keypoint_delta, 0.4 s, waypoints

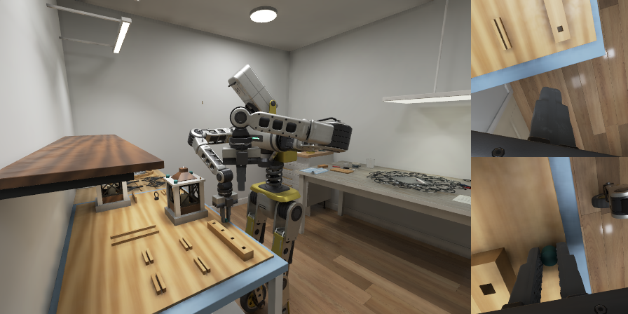R -51 453 934, 0 100 0, 84 0 55, 17. L 15 200 633, 0 100 0, 100 0 6, 0. Base. Camera 486, 0 17 99, 100 1 0

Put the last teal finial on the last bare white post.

R447354535514500509485500490 L500500500 B500500500
